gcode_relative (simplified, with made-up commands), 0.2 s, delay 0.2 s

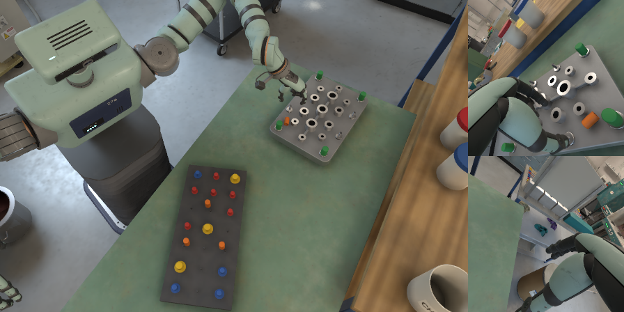R 508 -324 334, 0 0 -100, 98 -21 0, 81, tips 13 -10 103, 18 89 104, 3 90 105. L 476 465 118, -3 5 -100, -81 -59 -1, 33, tips 13 -10 105, 13 -73 105, 5 -37 62. Base. Camera 845 -125 908, -37 35 -86, 68 74 1

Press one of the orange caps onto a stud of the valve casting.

T2 G91 G1 X3.1 Y-3.1 Z0.5 A-0.3 B0.5 C-8.0 S24.0
T2 M100 (thumb) 0.0 3.0 0.9
T2 M100 (index) 0.0 4.2 0.1
